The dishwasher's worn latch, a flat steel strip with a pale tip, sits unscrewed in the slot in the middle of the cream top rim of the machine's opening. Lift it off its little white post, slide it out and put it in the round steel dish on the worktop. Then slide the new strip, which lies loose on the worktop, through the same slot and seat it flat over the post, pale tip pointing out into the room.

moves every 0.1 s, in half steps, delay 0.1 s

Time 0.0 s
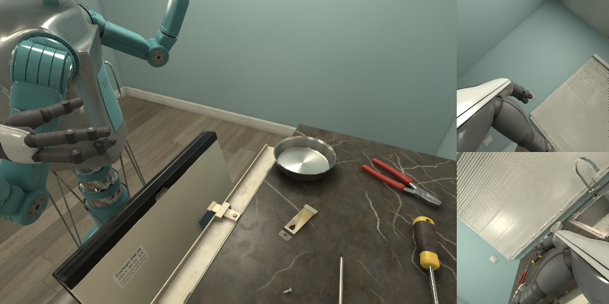C539 R442555339577504564563505423096t515488623i521606624m504606625e373617357 L494529507528491404405508471096t515512623i521394624m504394625e419597538

hold
R500494500e484490503 L499494498
R497480500e460468506 L497478500e489476512
R496464498e444446506 L496460498e484456519
R497452500e442434500 L496448501e486444517
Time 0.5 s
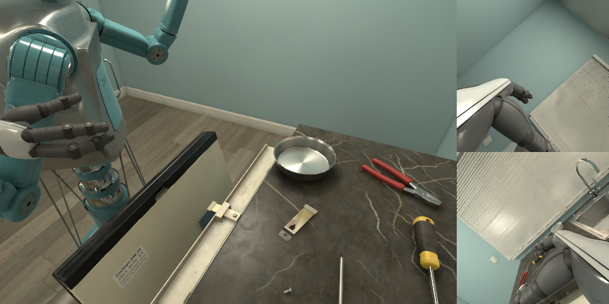C539 R442550339577504564564505423096t515488623i521606624m504606625e366611357 L494524507528491404405508471096t515512623i521394624m504394625e417592540

R500446500e448430492 L500446500e489440512
R500450500e458436494 L503452500e489444509
R500456500e463440497 L503458500e488448508
R501466502e467446505 L501468502e484456506
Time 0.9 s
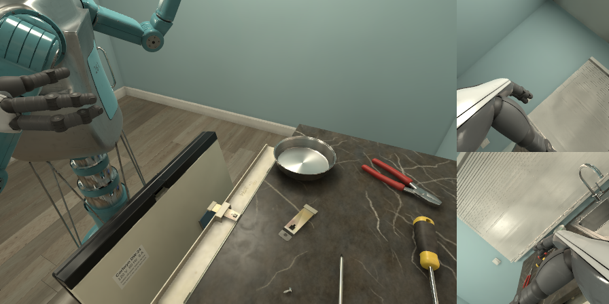C539 R442540339577504564564505423096t515488623i521606624m504606625e356596355 L494513507528491404405508471096t515512623i521394624m504394625e415580542

R504480502e469456511 L501482502e484470503
R503494500e481476509 L503498500e490488504
hold
hold
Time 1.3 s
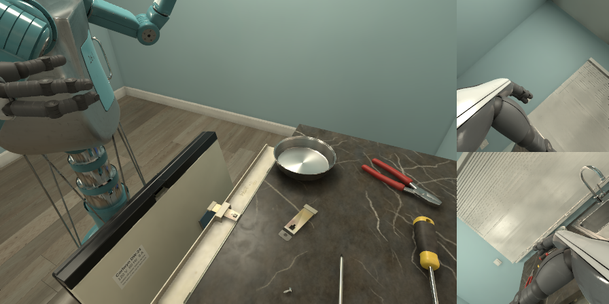C539 R442537339577504564564505423096t515488623i521606624m504606625e352591357 L494512507528491404405508471096t515512623i521394624m504394625e412576543

hold
hold
Rm500498500
Ri498500500m500481499
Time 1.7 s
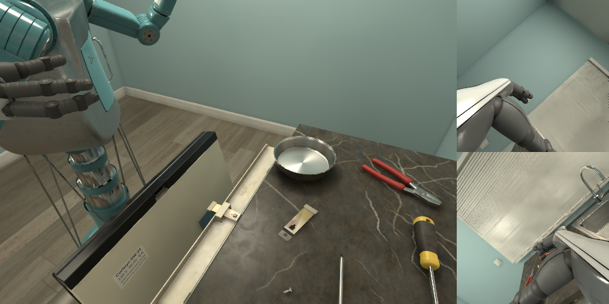C539 R442537339577504564563505423096t515488623i521606624m504606625e352591357 L494511507528491404405508471096t515512623i521394624m504394625e412576543

Ri496500500m500456485
Ri495500500m501445462
Rm502460457
Ri498500500m502483469
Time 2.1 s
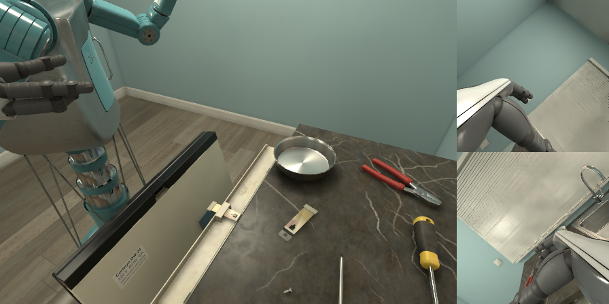C539 R442537339577504564563505423073t515488623i516605624m505548591e352591357 L494511507528491404405508471096t515512623i521394624m504394625e412576543

Rm501496487
Rm500499493
Ri500499500
R501504502497498500500t500506501i500494501m500500497
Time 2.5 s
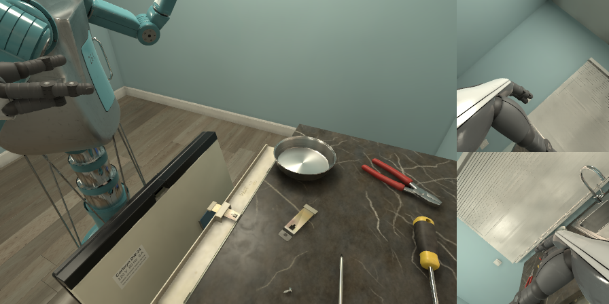C539 R442537339577504564563505423072t515488623i516605624m506544576e352591357 L494511507528491404405508471096t515512623i521394624m504394625e412576543

R504508505492496499500t500511501i500489501
R508516506483492499500t500512501i500486498
R513524509473488497500t500511499i499486492
R520536514462482496500t500510493i500487484
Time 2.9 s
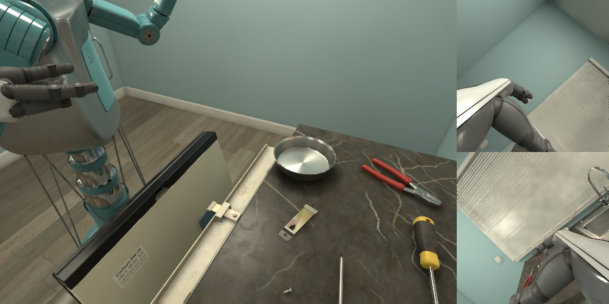C539 R444541341573511567568495427049t515501624i515587622m506544575e355593357 L494511507528491404405508471096t515512623i521394624m504394625e412576543

R524544519454478495500t500512485i501489485
R527550522446474496500t500511484i500496492
R528552523442474494500t501510489i501496498
R529552525442472494500t500505495i500497499
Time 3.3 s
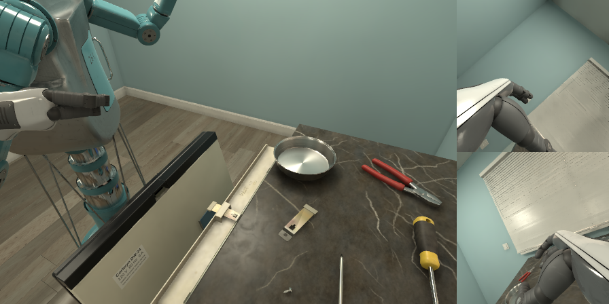C539 R449552346562534571578468447030t516516608i516577608m506544575e363597356 L494511507528491404405508471096t515512623i521394624m504394625e412576543

R529554525442472494500t500503498
R529554525442474494500i500497499
R528554526442474494500t500503499i501495499m500500497
R526556527442474494500t501500500i500499500m500500499
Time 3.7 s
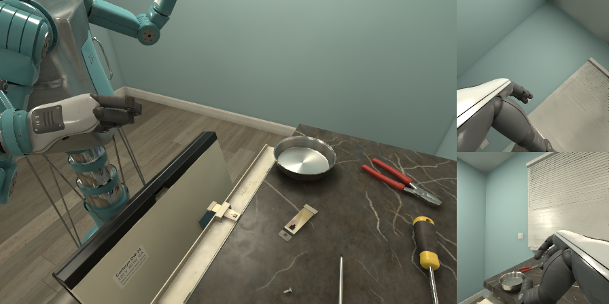C539 R455565351550560562584449482024t516519606i517573607m506544574e369599354 L494511507528491404405508471096t515512623i521394624m504394625e412576543

R526560527442472494500i500502500m500500501
R528564529442472494500
R528570529442474494500m500500501
R528574529441474493500
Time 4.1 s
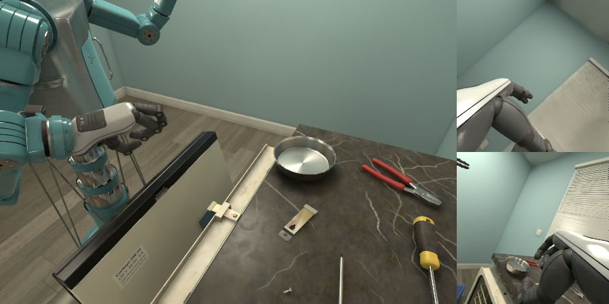C539 R461579356543580541581445522025t517519606i517574607m506544574e372599353 L494511507528491404405508471096t515512623i521394624m504394625e412576543

R526574530442474494500
R526576530442472494500
R525578529442472494500
R523578530442474494500
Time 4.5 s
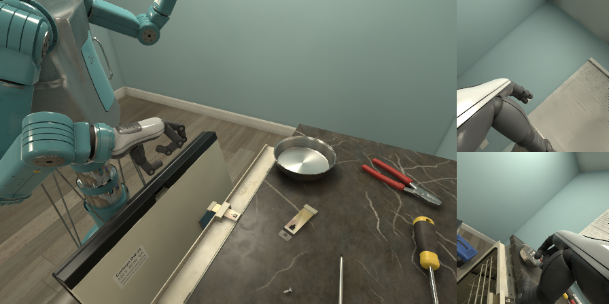C539 R466596361542590513570459558025t517519606i517574607m506544574e373600353 L494511507528491404405508471096t515512623i521394624m504394625e412576543

R525578532442474494500e504506507
R525578529447474493500
R524574524452476494500
R520568517461482497500
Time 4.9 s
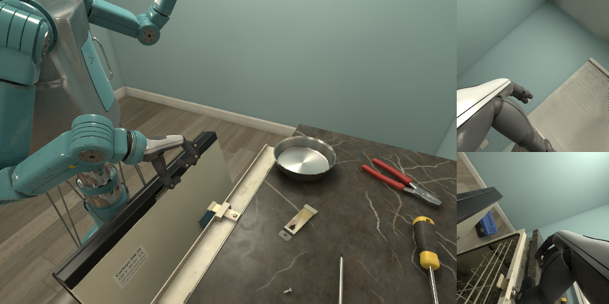C539 R472613366546587485556484582025t517519606i517574607m506544574e373601354 L494511507528491404405508471096t515512623i521394624m504394625e412576543

R519562510472488498500
R521556503482492497500
R519548497e508508512
R516540494497498500500
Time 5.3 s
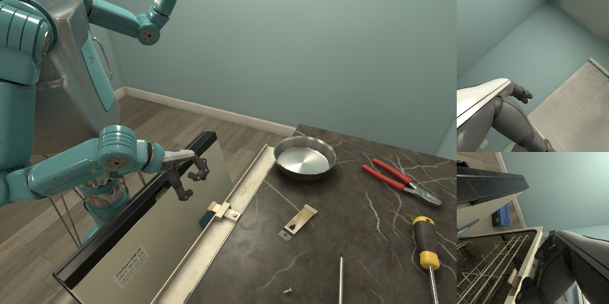C539 R476625367549584475550496587025t517519606i517574607m506544574e375602356 L494511507528491404405508471096t515512623i521394624m504394625e412576543

R512532495
R509522495
R506514498
R503508497
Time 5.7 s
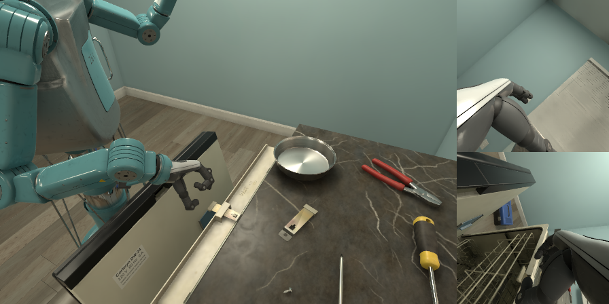C539 R478630366549584475549497587025t517519606i517574607m506544574e376603356 L494511507528491404405508471096t515512623i521394624m504394625e413576543

R502504499
hold
hold
R500502500
R506510498
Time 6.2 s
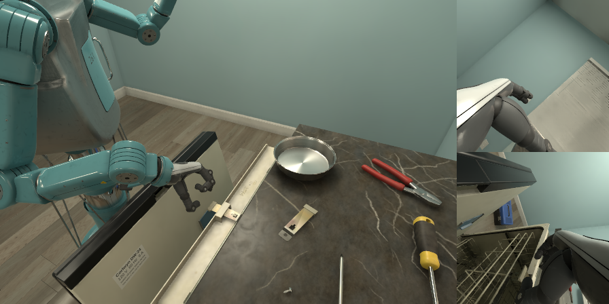C539 R478631366549584475550497587025t517519606i517574607m506544574e376603356 L494511507528491404405508471096t515512623i521394624m504394625e413576543

R513520494
R518524493
R515524493
R512518495
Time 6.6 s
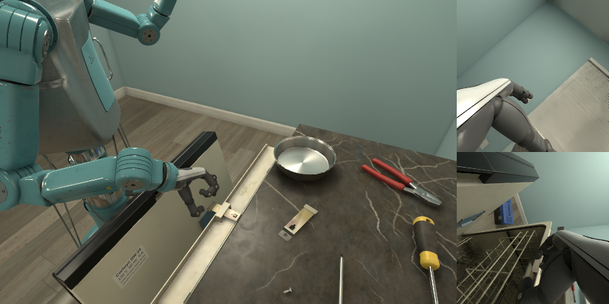C539 R481636364549584475550497587025t517519606i517574607m506544574e378603356 L494511507528491404405508471096t515512623i521394624m504394625e413576543

R506512498
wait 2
R500500500
hold
Rt500502500i500498501
Rt500505500i500496501
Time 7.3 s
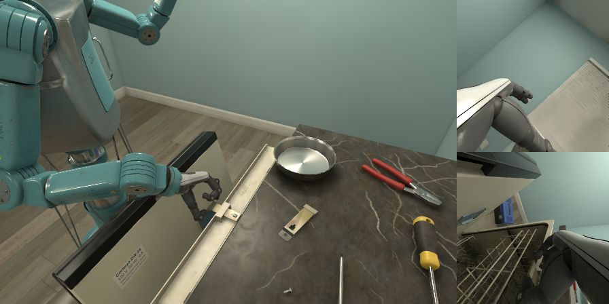C539 R482637364549584475550497587025t517519606i517574607m506544574e379603356 L494511507528491404405508471096t515512623i521394624m504394625e413576543

Ri500495500
Rt500503500i501495500
Ri501495500
Rt500502500i500495500
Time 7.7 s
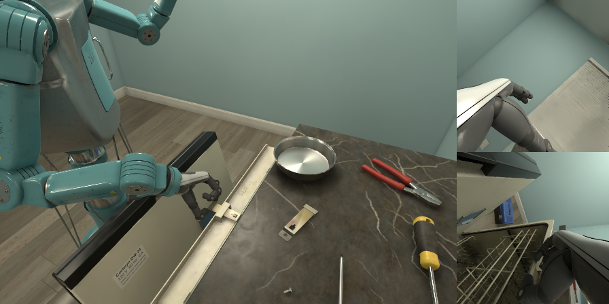C539 R482637364549584475550497587017t517524606i517568608m506544574e379603356 L494511507528491404405508471096t515512623i521394624m504394625e413576543

Rt500503500i500495500
Rt500499500i500499500
Rt500501499i500497498m500500498
Rt500505498i501494497m500500497
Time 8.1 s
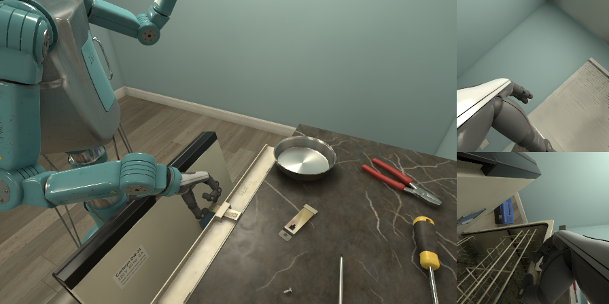C539 R482637364549584475550497587015t517524606i517565608m506544574e379603356 L494511507528491404405508471096t515512623i521394624m504394625e413576543

Rt501506498i501494498m500500497
Rm500500497
Rt501505499i501496499m500500497
Rt500499502i500500502m500500504
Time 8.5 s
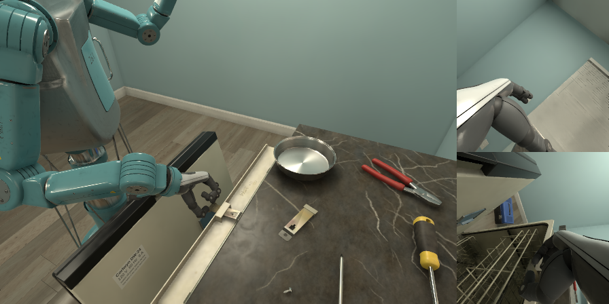C539 R482637364549584475550497587006t518531605i519559606m506544570e379603356 L494511507528491404405508471096t515512623i521394624m504394625e413576543

Rt500502502i500498502
Rt500503502i500497502m500500504
Rt500504500i500496500
Rt500505500i500495500
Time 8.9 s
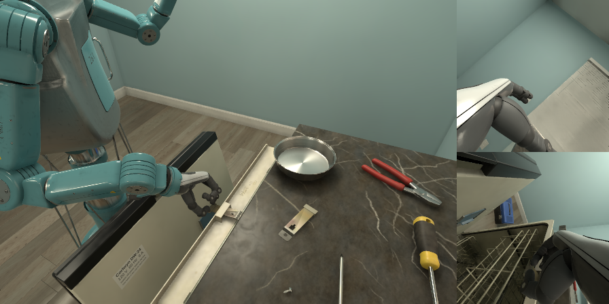C539 R482637364549584475550497587002t518534607i519557608m506543574e379603356 L494511507528491404405508471096t515512623i521394624m504394625e413576543

Ri500495500
Rt500503500i501495500
Rt500503500
Rt500499500i499506500
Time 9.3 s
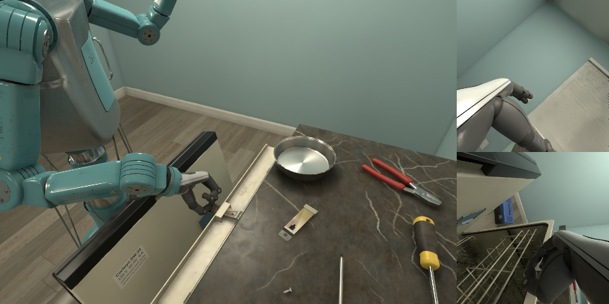C539 R482637364549584475550497587000t518537607i519551608m506543574e379603356 L494511507528491404405508471096t515512623i521394624m504394625e413576543

Rt500493501i498512500
Rt500487501i498517500
Rt499487499i498516500
Rt499490499
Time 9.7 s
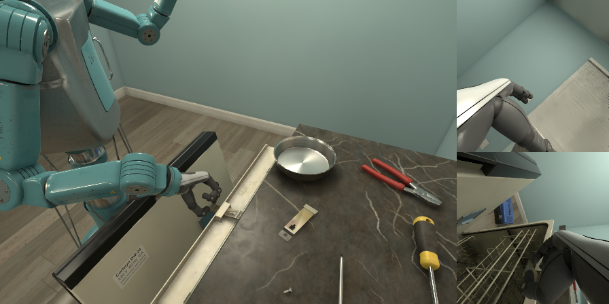C539 R482637364549584475550497587014t517527607i517568608m506543574e379603356 L494511507528491404405508471096t515512623i521394624m504394625e413576543

Rt499494500
Rt500497500
Rt500498500
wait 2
R500504500498498494500
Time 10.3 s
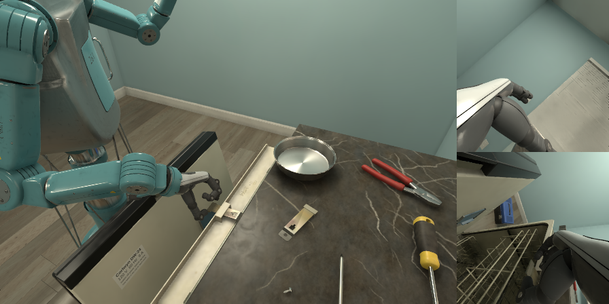C539 R482637364549584475550497587023t517520607i516573608m506543574e379603356 L494511507528491404405508471096t515512623i521394624m504394625e413576543

R498508501494496487500
R497508500493496485500
R499504498495498488500
R499504498498498494500
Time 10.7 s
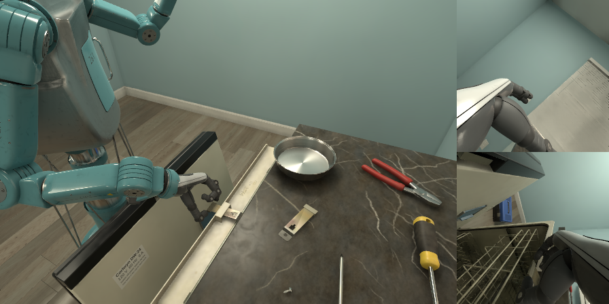C539 R482638364556578473547496588023t517520607i516573608m506543574e375603357 L494511507528491404405508471096t515512623i521394624m504394625e413576543

R500502500
hold
hold
Rt500505500i500495500
hold
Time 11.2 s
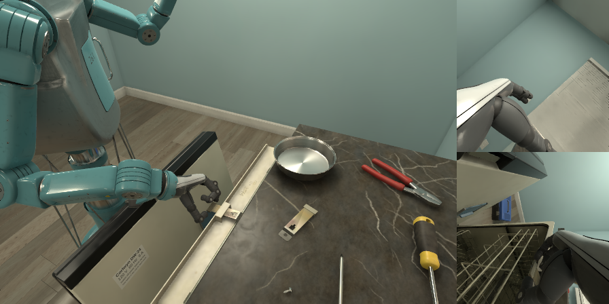C539 R482638364557577473547496588022t517521607i517572608m506543574e375603357 L494511507528491404405508471096t515512623i521394624m504394625e413576543

Ri501495500
Rt501503500i501495500
Ri501495500
Rt500498499i500498499
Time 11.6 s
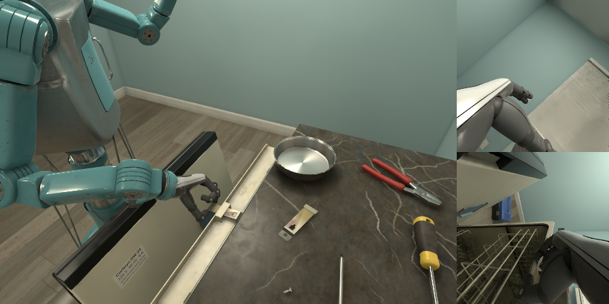C539 R482638364557577473547496588015t517525607i518567609m506543574e375603357 L494511507528491404405508471096t515512623i521394624m504394625e413576543

Rt499501498i500497497m500500498
Rt500505498i501495497m500500497
Rt500506498i501495498m500500497
Rt500507498i501493498m500500497
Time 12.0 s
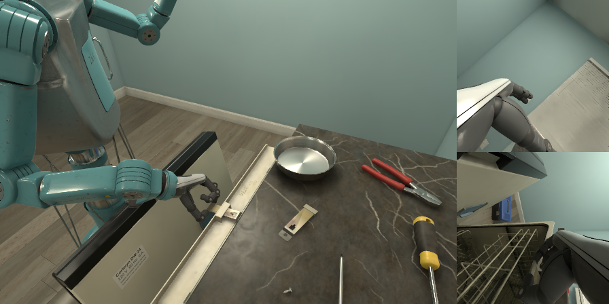C539 R482638364557577473547496588015t517525606i518566607m506543571e375603357 L494511507528491404405508471096t515512623i521394624m504394625e413576543

Rm500500497
Ri501492497m500500497
Rm500500497
R500500500497502497500t501508498i502489496m500500497
R500500500495504494500m500500497
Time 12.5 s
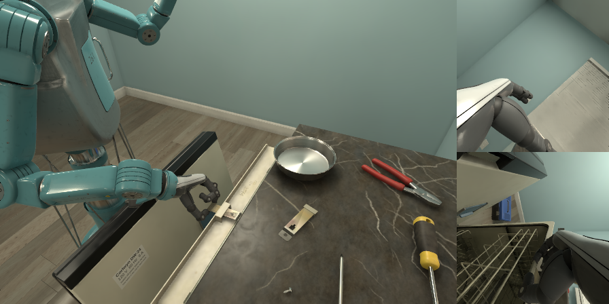C539 R482638364558577473547496588014t517527606i517566608m506544567e375603358 L494511507528491404405508471096t515512623i521394624m504394625e412576543

R498502501495504491500i502489495m500500497
R498502501494502490500t500508497
R499504498495500491500
R499502498m500501499
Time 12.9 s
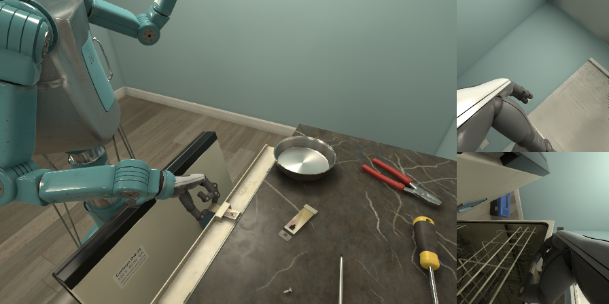C539 R482638364562572469548497588013t517526606i517566608m506544564e372603360 L494511507528491404405508471096t515512623i521394624m504394625e413576543

hold
hold
R495500504499498496500
R490500506498496494500
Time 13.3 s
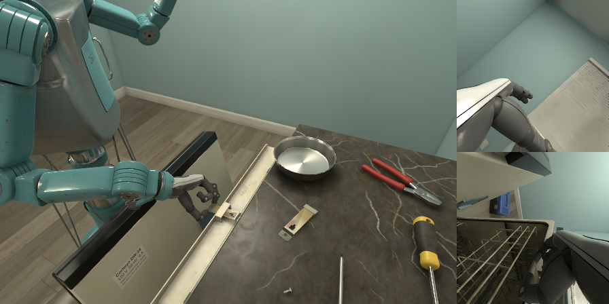C539 R482639364563571469548496588014t517527606i517566608m506545563e371603360 L494511507528491404405508471096t515512623i521394624m504394625e413576543

R482502510498498494500e478488493
R476502512e474484488
R473502515
R470502518503498503500
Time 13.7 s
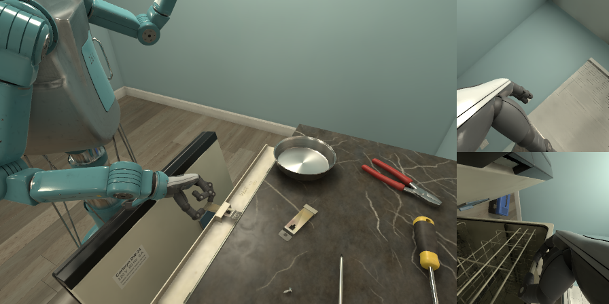C539 R478639366566568469546496588014t517527606i517566608m506545563e366600359 L494511507528491404405508471096t515512623i521394624m504394625e413576543

R469500519504498505500e475486495
R468498517504500507500e477482488
R469494516505500509500e481484493
R472494516505500509500e482488500
